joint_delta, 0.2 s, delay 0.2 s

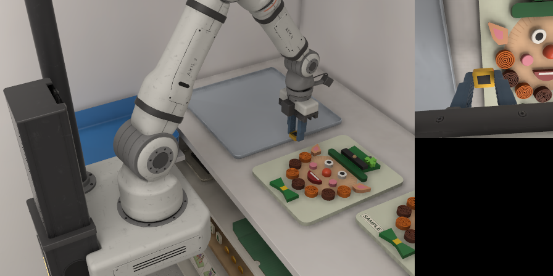R joints -10 28 117 0 35 6, 520 80 923, 0 0 -100, 6 -100 0, 29. Torso joints 521. Base. Camera -240 -937 1808, 35 73 -58, 89 -45 -3

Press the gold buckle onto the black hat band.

R593565378500558420471 B500500500
